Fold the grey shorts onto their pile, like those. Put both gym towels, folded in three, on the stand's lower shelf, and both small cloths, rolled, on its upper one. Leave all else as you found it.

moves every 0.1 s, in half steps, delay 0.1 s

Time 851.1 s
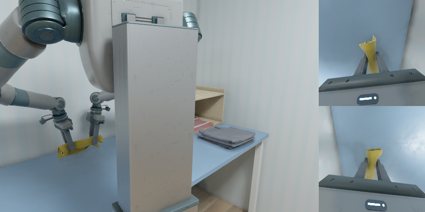C512 R402626560488599488570500429032e489528559 L379626537515598515429500571030e339528453

hold
hold
R513476503 L513476503
R528454507 L526454506
R537436512 L537434512
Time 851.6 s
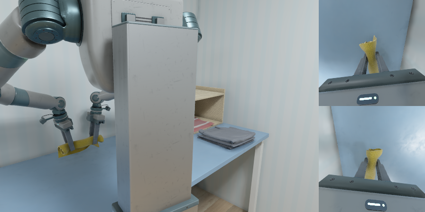C512 R402624560488599488570500429032e490528559 L380624537515598515430500571030e339528453

R542430511 L542430511
R542430511 L542430511
R541430512e542460531 L542430511
R542432511 L542432511
R542432511 L544432512
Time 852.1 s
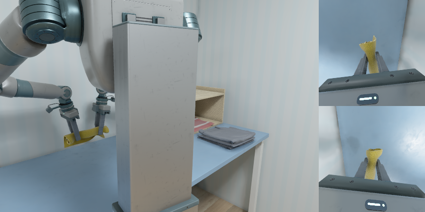C512 R411610563488599488570500429032e500521566 L388610540515598516429499571030e338523456

R544432512 L544432512
R546432513 L547432512
R547434512 L547432512e510472539
R548434513 L547434512e512470540
R548436513 L548436513
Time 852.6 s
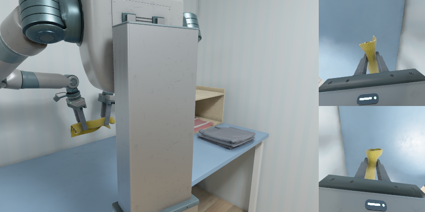C512 R420597566488599488570500429032e510513572 L397597543515598516429499571030e339518462

R550436514 L550438514
R551438513 L550438514
R550438514 L550438514
R553438514 L551438513
R553440514 L553438514
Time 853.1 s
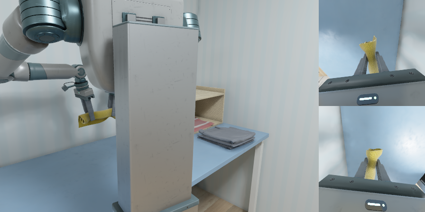C512 R430584569488598488570500429032e521506575 L407584546515598515429499571030e342513470

R553438514e547460509 L553440514
R553440514 L552440516
R553440514 L553440514
R553440514 L553440514
R553442514 L553440514
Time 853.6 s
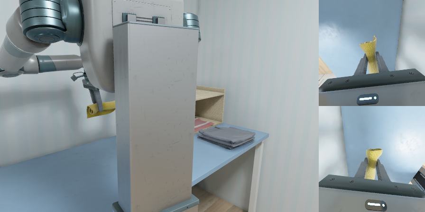C512 R441572572488598488570500429032e533498577 L418572550515598515429500571030e347508478

R551440513 L553442514
R553442514 L553442514e533464545
R553440514 L553440514
R553440514 L553440514
R553440514 L551440513
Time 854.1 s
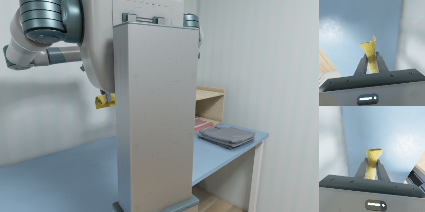C512 R452560576488598488570500429032e544492576 L429560553515598515430500571030e353501487

R551440513 L553442514
R548444513 L548444513
R535460507 L535460507
L519476502500500500500
hold
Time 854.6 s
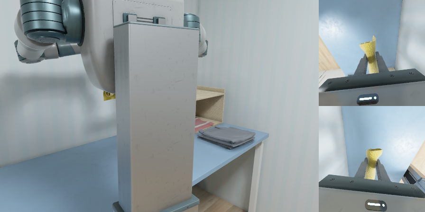C512 R461549579487598488570500429032e553486575 L438549557515598515430499571030e361495495

hold
hold
R500498497
hold
hold
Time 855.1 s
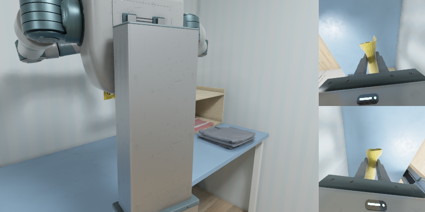C512 R461549579488598488570500429032e554486575 L439549557515598515429500571030e361494496

L499500494
hold
hold
hold
hold
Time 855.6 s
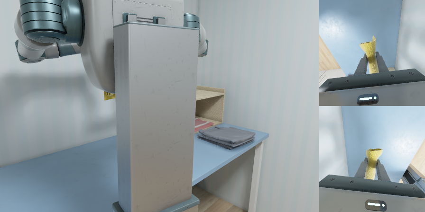C512 R462549579488598488570500429032e554486574 L439549556515598515429500571030e361494496

hold
hold
hold
B500498500
B501497500
B501495500
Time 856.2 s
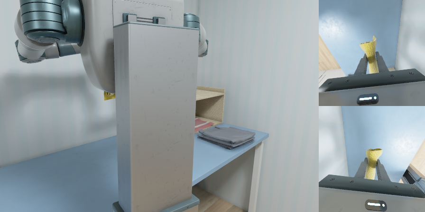C512 R462549579488598488570500429032e554486575 L439549556515598515429500571030e361494496

B501494500
B501493500
B501493500
B501492500
B501491500
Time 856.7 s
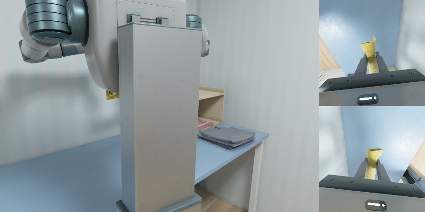C512 R464549582488598487570500429032e557486577 L442549559515598515430500571030e364494498

B502490500
B502490500
B502490500
B501490500
B502489500
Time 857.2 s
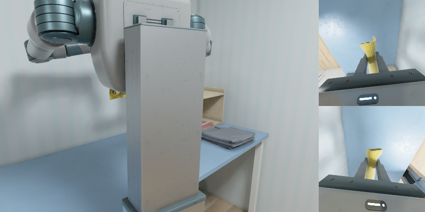C512 R468549585488598488570500429032e560486580 L445549562515598515429500571030e368494501

B502490500
B502490500
B501491499
B501491500
B501492500
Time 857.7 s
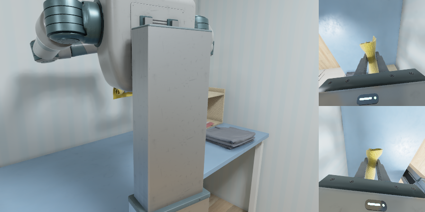C512 R472549589488598488570500429032e565486584 L450549566515598515430500571030e372494505

B501493500
B501494500
B501495500
B501496500
hold
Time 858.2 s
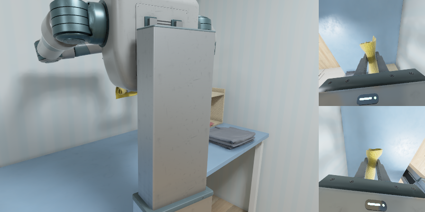C512 R475549591488598488570500429032e567486586 L452549568515598515430500571030e375494507

hold
B500499500
hold
B500497500
B501496500
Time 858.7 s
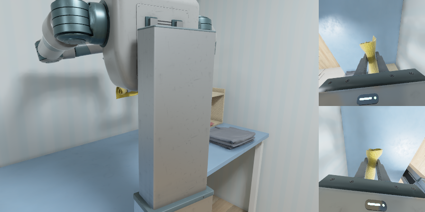C512 R476549592488598488570500429032e568486587 L453549569515598515429500571030e375494508

B501494500
B501494500
B501493500
B501492500
B501491500
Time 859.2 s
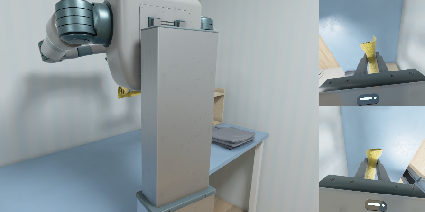C512 R478549594488598487570500429032e570486589 L455549571515598515430500571030e378494510

B502490500
B502490499
B502490499
L500498497 B501490500
B502489500
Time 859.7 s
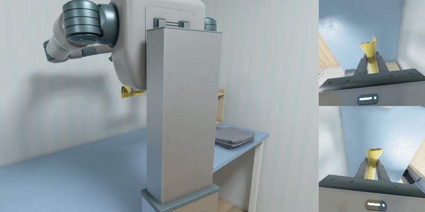C512 R483549597488598488570500429032e575486592 L459549574515598515430500571030e382494514

B502490500
B502490500
B501491500
B501491500
B501492500
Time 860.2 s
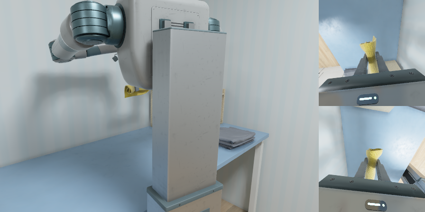C512 R487549601488598488570500429032e579486596 L464549578515598515430500571030e386494517

B501493500
B501495500
B501496500
B501496500
hold
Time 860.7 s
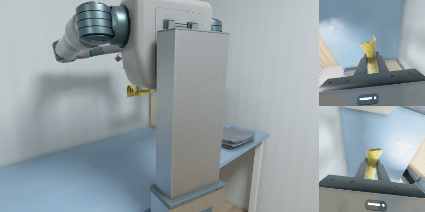C512 R489549603488598488570500429032e581486598 L466549580515598515430500571030e388494519

hold
B500499500
hold
B500497500
B501496500
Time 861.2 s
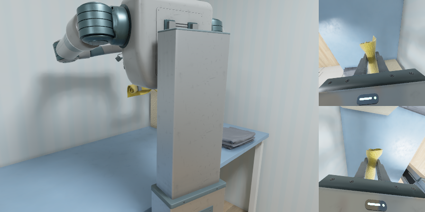C512 R490549604488598488570500429032e582486599 L467549581515598515430500571030e389494520

B501494500
B501493500
B501492500
B501492500
B501491500
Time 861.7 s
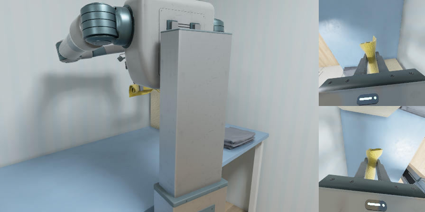C512 R492549606488598488570500429032e585486601 L469549583515598515430500571030e392494522

B502490500
B502490500
B502490499
B502489499
B502489500
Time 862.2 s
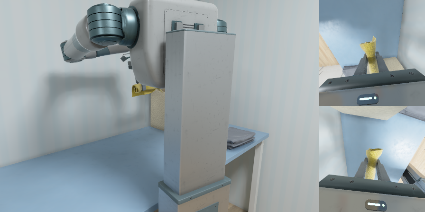C512 R496549609488598488570500429032e589486604 L473549586515598515430500571030e396494526

B501490500
B501491500
B501491500
B502492500
B501492500
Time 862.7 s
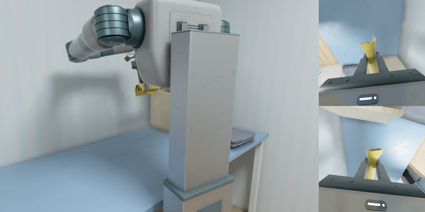C512 R501549613488598488570500429032e593486608 L478549590515598515430500571030e400494529

B501493500
B501495500
B501496500
B500497500
hold
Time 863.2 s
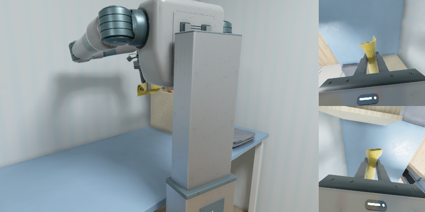C512 R503549615488598488570500429032e595486610 L480549592515598515430500571030e402494532

B500499500
hold
B501498500
B501497500
B501495500
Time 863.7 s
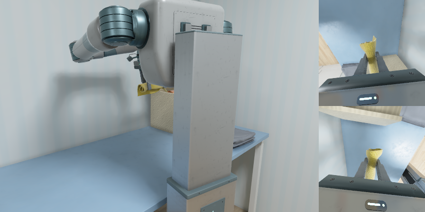C512 R504549615488598488570500429032e596486610 L481549592515598515430500571030e403494532

B501494500
B501493500
B501492500
B501491500
B502490500
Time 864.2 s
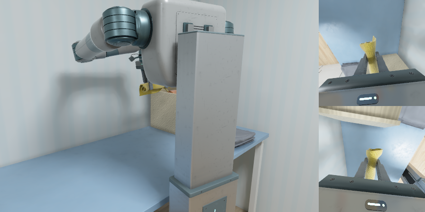C512 R506549618488598488570500429032e599486613 L483549595515598515430500571030e406494534

B502490500
B502490500
B501490500
B501490499
B502490499
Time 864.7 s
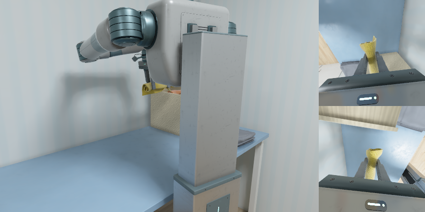C512 R511549622488598488570500429032e603486616 L487549599515598515430500571030e410494538

B502490500
B502490500
B501491500
B501492500
B501493500
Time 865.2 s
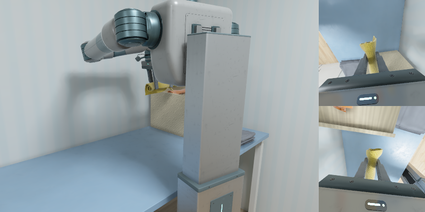C512 R515549625488598488570500429032e607486620 L492549602515598515430500571030e414494542

B501494500
B501495500
B501496500
B501497500
hold
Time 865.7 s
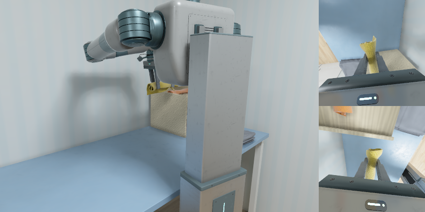C512 R517549627488598488570500429032e609486622 L494549604515598515430500571030e416494544

hold
B500499500
B500497500
B500496500
B501495500
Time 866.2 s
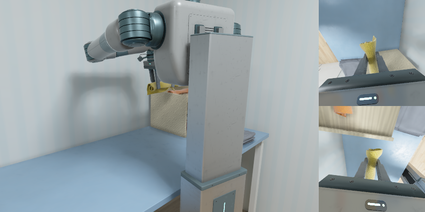C512 R518549627488599488570500429032e610486622 L494549604515598515430500571030e417494544

B501494500
B501492500
B501492500
B502491500
B502491500
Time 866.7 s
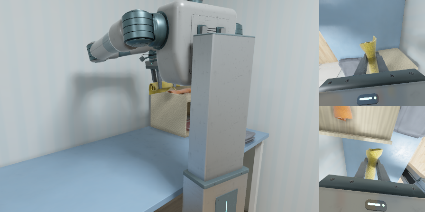C512 R520549630488598488570500429032e613486625 L497549607515598515430500571030e420494547

B502490500
B501490500
B501489500
B502490500
B502490499
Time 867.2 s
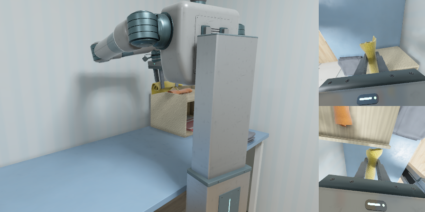C512 R525549634488598488570500429032e617486628 L502549611515598515430500571030e424494550

B501490499
B501490500
B502491501
B502492500
B501493500
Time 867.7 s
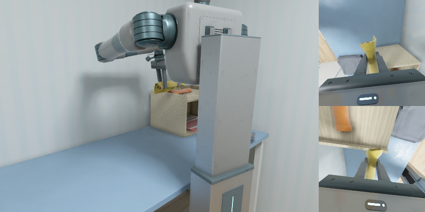C512 R529549637488598488570500429032e621486632 L506549614515598515430500571030e428494554

B501495500
B501496500
B500497499
B500497500
hold
